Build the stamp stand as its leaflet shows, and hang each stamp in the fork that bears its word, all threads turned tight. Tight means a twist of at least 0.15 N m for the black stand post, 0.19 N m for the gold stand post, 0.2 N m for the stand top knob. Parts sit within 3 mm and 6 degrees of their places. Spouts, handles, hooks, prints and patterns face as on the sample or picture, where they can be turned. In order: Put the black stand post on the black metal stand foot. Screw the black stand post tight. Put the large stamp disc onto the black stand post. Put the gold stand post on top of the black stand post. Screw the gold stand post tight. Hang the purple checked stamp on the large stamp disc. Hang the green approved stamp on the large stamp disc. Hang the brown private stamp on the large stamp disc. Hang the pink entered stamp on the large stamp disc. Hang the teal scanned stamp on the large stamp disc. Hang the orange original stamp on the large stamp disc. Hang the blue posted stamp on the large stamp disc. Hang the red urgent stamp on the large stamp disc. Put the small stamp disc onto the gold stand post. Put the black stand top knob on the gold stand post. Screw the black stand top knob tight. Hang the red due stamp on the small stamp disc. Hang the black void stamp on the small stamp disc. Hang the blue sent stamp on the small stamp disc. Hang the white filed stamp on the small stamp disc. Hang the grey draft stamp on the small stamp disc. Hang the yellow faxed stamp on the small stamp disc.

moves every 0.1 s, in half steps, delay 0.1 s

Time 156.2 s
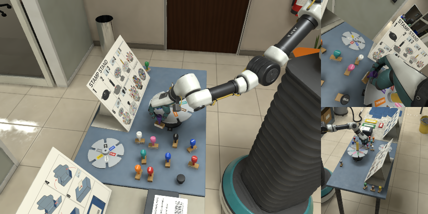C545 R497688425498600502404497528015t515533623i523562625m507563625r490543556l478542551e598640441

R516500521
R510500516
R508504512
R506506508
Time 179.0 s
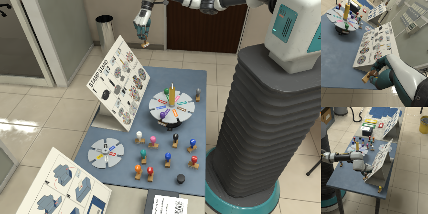C545 R476664554500600500453500412014t515535623i523565625m505564624r490542556l478542551e562620556

B505520490
R505492491502500501500 B507528486
R503492490 B508535483
B510542479
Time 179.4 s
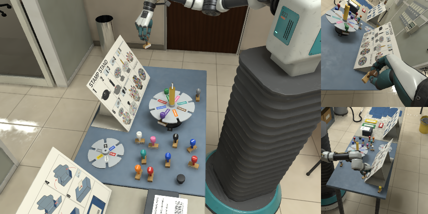C545 R480665551500600500451500413014t515535623i523565625m505564624r490542556l478542551e565620551

B512548476
R503498500 B514555472
B515559470
B516563468
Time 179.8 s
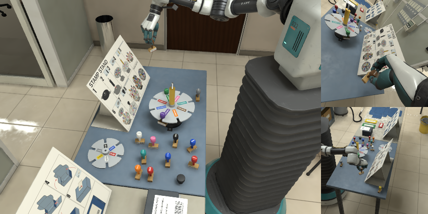C545 R488664540500600500445500417014t515535623i523565625m505564624r490542556l478542551e573620534

B517566467
B518568466
B519570465
B519570464
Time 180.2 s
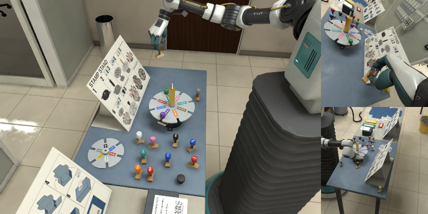C545 R498664524500600500437500422014t515535623i523565625m505564624r490542556l478542551e582620509

B518569465
Rt501527488i498482493m501486493r500501500 B518568465
B517565467
B516561469
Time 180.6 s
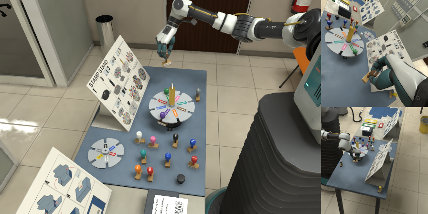C545 R506664506500600500429500429014t515535623i524564625m505564624r490542556l478542551e588620483

B515558471
Rt505528487 B513552474
B511546477
B510539480
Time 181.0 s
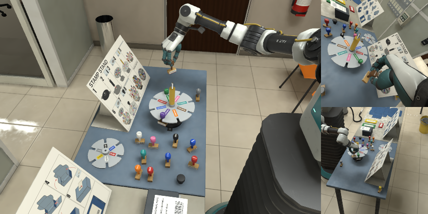C545 R512664490500600500423500436014t513535623i525563624m507565624r490543556l478542551e592620460

B508532483
B506524488
B504516492
Rt506528487 B502509495
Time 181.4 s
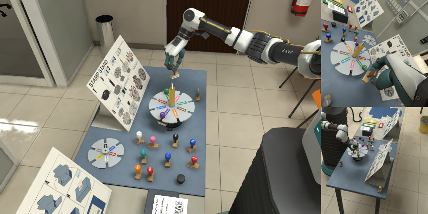C545 R515664481500600500420500440014t513535623i525563624m507564624r490543556l478542551e592620447

hold
hold
hold
hold
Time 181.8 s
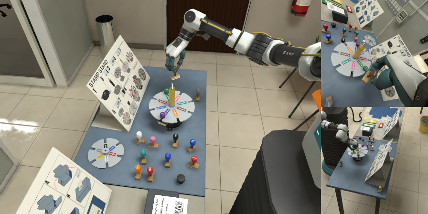C545 R515665480500600500420500440014t514534623i525563624m507564624r490543556l478542551e593620445

Rt507528487i496484494
hold
hold
hold
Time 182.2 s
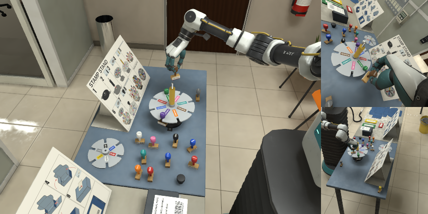C545 R515664480500600500420500440014t515534623i523564625m507564624r490543556l478542551e593620445

R503494497
R501476496
R498456493500496500500
R490434481500488500500
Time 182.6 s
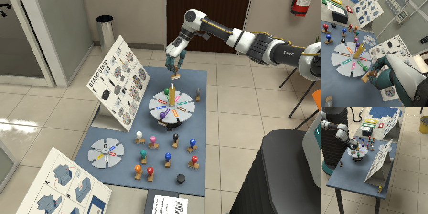C545 R515663480500600500420500440015t516534623i523564625m506564624r490543556l478542551e593620445

R480422462500480500500
R474422431500474500500
R473430407500468500500
R480444387500464500500
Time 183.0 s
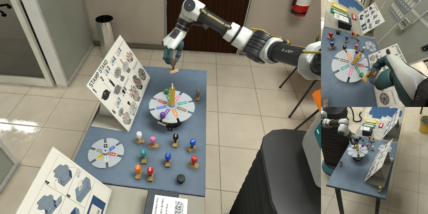C545 R512650473500600500427500431015t517534623i523564625m506564624r490543556l478542551e589617445

R488456378500462500500
R497476372498460499500
R504490373498458499500t503528487m499487494
R511508371498456499500
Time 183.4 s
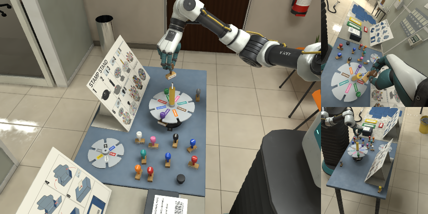C545 R509641450500600501447500415015t517534623i523564625m506564624r490543556l478542551e586621443

R518520372500454500500
R526536381500454500500
R536550392498454499500
R546568414498460499500
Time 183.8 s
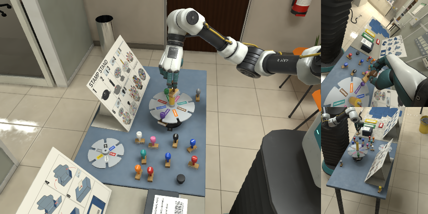C545 R511645426500600501476501403014t516534623i523564625m505564624r490543556l478542551e584630437

R554580438497468500500
R563590477497482500500
R568594512
R565590544500506500500
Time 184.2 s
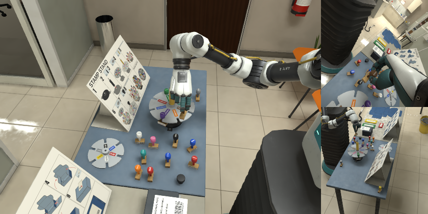C545 R522661413500600500498500400014t516534623i523564625m505564624r490543556l478542551e593639433

R559584560500516500500
R549574567500520500500
R539564566500518500500
R525550557502516501500
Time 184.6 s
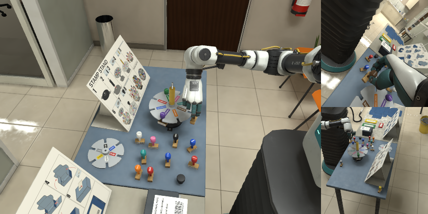C545 R534679424500600499490500400014t516534623i523564625m505564624r490543556l478542551e611630441

R514538546502512501500t502528487
R502522528500508500500
R498512514
R496504505
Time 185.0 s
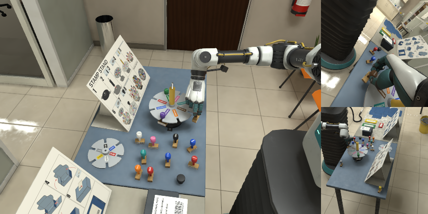C545 R537687434500600500482500402014t515534623i523564625m505564624r490543556l478542551e615626443

hold
hold
hold
hold
hold
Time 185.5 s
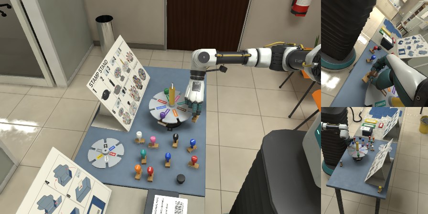C545 R537688435500600499481499402014t515534623i523564625m505564624r490543556l478542551e614627442

hold
R498498499
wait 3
R493498502498504499500
R485500508496506499500
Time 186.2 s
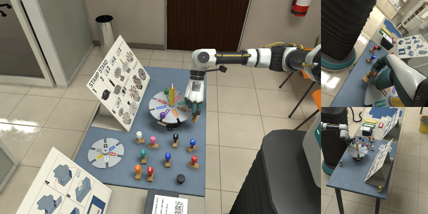C545 R537688435500600500481500402014t515534623i523564625m505564624r490543556l478542551e614628442

R480500512496504499500
R477498512
R475498511498500499500
R475500511
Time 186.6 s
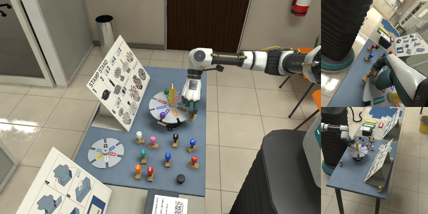C545 R533689437501600497479497402014t515534623i523564625m505564624r490543556l478542551e609632440

R481502507
R486504504
R493506502
R497508500
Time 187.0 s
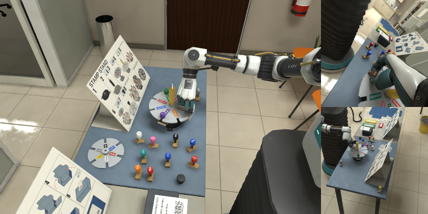C545 R529690439501600496479497402014t515534623i523564625m505564624r490543556l478542551e604636437

R501506498
R500504497t502522492i498487496m500489496
Rt501508498i499495499m500496499
R500504500t500499500i500501500m500501500
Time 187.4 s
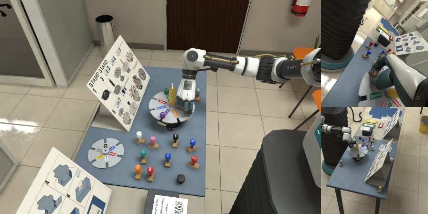C545 R529691439501600497479497402014t515534623i523564625m505564624r490543556l478542551e603637436

R500504500t500497500i500503500m500503500
Rt500497500i500504500m500504500
hold
Rt499497500
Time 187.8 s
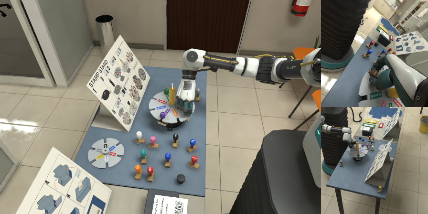C545 R529692440501600497479497402020t515532623i523568625m505567624r490543556l478542551e602637436

Rt499496500i500499500m500498500
Ri500497500m500498500
Rt499496501
Rt499496501
Rt499496501
R501490498502500501500t499489502i500503500m501504501r500500503l500499501
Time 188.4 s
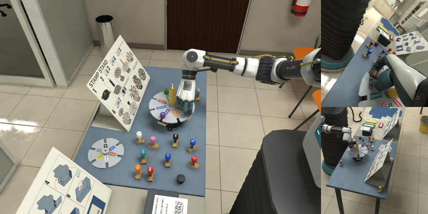C545 R529692440501600497479497402021t515531623i523567625m505566624r490543556l478542551e602637435

R500474497506500502500t499487502i501504500r500500504l501498505
R489456488507502501500t500491501i501504500m501504500r500496505l500498504
R472444471504504501500t501499500m500502500r500498505l501498506
R449446455502508501500t501503500r500500503
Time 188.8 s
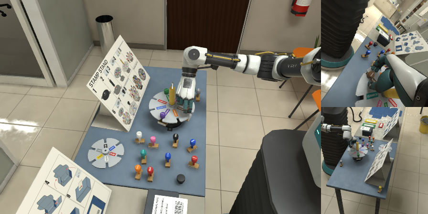C545 R527686439500600500478500402036t514519624i524571625m506571625r490541561l478540555e604635437

R426460438500510500500r500501503l501500504
R413482430500510500500r500500502l500500502
R405502423500510500500
R407518425500512500500r500499501
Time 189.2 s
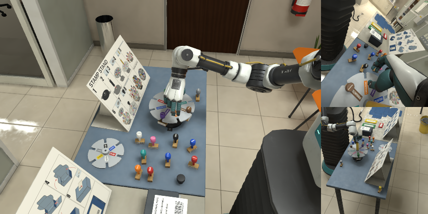C545 R513680427500600500472500404034t515522624i524571625m506571625r490541565l478539559e593642430

R410530427500512500500
R419540435502510501500
R431546445502506501500
R451546462502504501500
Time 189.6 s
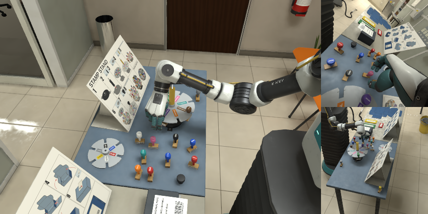C545 R495687413500600500465500406034t515522625i524571625m506571625r490540566l478539560e575650411

R469544474502504501500
R485536487
R495524493
R500512497
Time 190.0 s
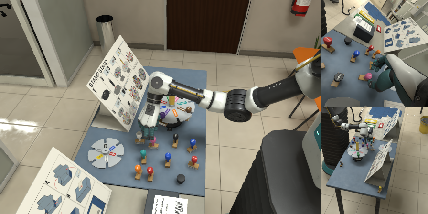C545 R489696409500600500463500407034t515522625i524571625m506571625r490540566l478539560e568651403

hold
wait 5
R503496497
hold
hold
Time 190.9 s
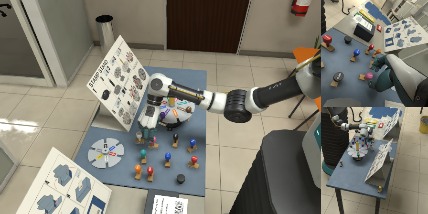C545 R489697409500600500463500407034t515522625i524571625m506571625r490540566l478539560e567651402

R503506497
R503516497
R503526497
R501524498t500506500i500495500m500495500
R501520498500500500500t500504499i500498500m500499500
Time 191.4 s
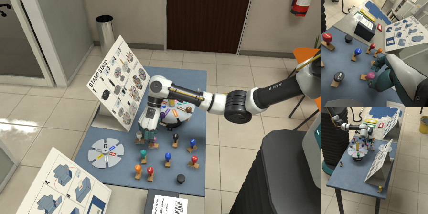C545 R489701409500600500463500407034t515522625i524571625m506571625r490540566l478539560e567651401

R501514498t501514497i499494499m500494498r500500499l501500498
R501508498t500504500i500496500m500495500r500500501l501500500
Rm500497501r500500501
Rt500499500i500501500m500501500l500500501
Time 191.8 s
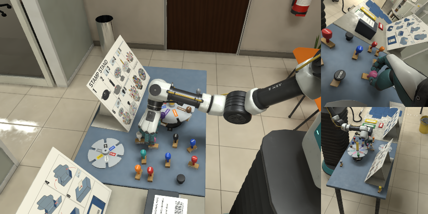C545 R489704409500600500463500407019t516532623i523566625m506566624r490540565l479539559e567651401

R503498497t501513496i499495498m500495497r500500498l500501499
Rt503526490i498488496m500489495r500500497l500500497
Rt503529487i498485495m500486494r500500497l501500497
Rt502520492i499489496m500490496r500500497l501501497
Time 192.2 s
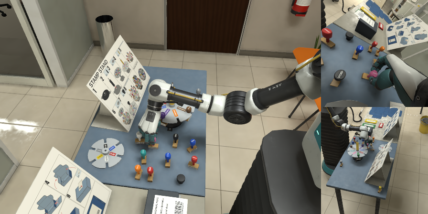C545 R489705409500600500463500407016t516534623i523564625m506565624r490540564l479539558e567651401

R503486500t501518494i499489497r500500497l501501498
R504466501r500500497l500500498
R509438511500502500500r500500497l500500498
R516410524500504500500
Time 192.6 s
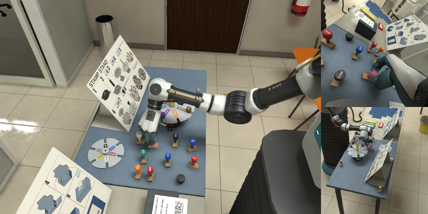C545 R489702409500600500463500407015t516534623i524564625m506564624r490540561l479540555e567651401

R523390538500506500500t502519493r500501497l500501498
R530382548500508500500t502521492m499489497l500501498
R532382555498510499500t503524490i498487496m499488496
R530384561498510499500t503527488i497486495m499486494r500501499l500501499
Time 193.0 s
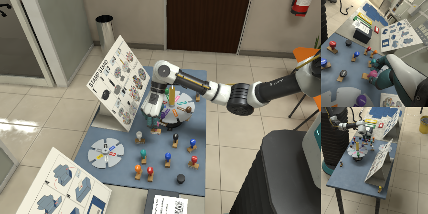C545 R493683416500600501459500409015t515534623i524564625m506564624r490541557l478541552e573649411

R522386570500508500500t503529487i497485495
R515392578500508500500t503530486i497483494m500484493r499501499
R507404592500510500500t503527488i498484495m501486494r499501499
R504422605498512499500t502520492i499488496m501489496l500500499
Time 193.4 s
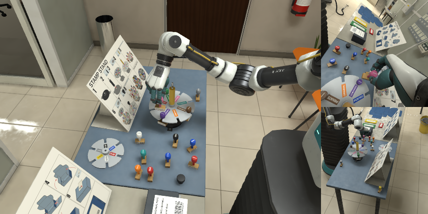C545 R498661430500600500454500411014t515534623i523564625m505564624r490542556l478542551e576638427

R506442617500514500500r500501499
R518464622500516500500
R532486624502518501500t502521492
R547506618502522501500
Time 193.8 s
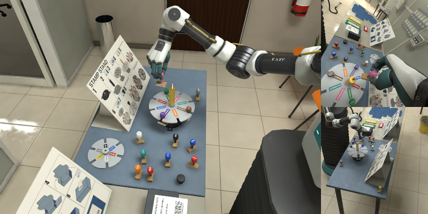C545 R499650453500600499446500416015t515534623i524563625m506564625r490543555l478542550e573625435

R560530605503522500500
R570556587501522498500
R572580560500518500500t502523491i498488496m499488495
R571598536502514501500t502521492
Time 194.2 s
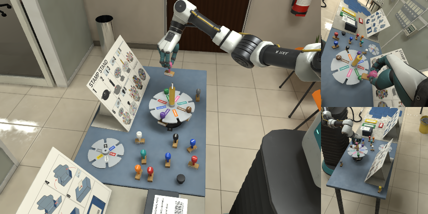C545 R510655475500600500434500425015t515533623i524563625m506564625r490543555l478542550e580619441

R562604513502508501500
R555602497503506500500
R540586487500504500500
R528570479
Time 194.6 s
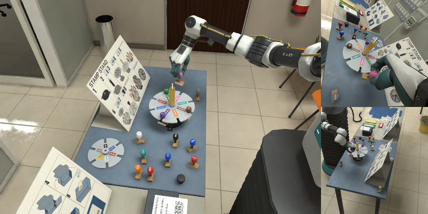C545 R522676480500600500429500430015t515533623i524563625m505563625r490543555l478542550e594623444

R515548479
R505528481
R499510486
hold
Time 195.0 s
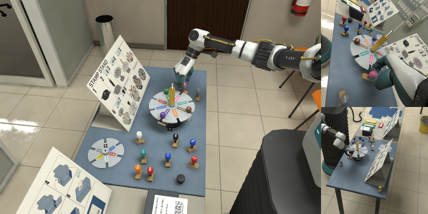C545 R526687477500600500428500431015t515533623i524563625m505563625r490543555l478542550e599626443

R501496496
hold
hold
R498496490499498502500
R493498484496494502500
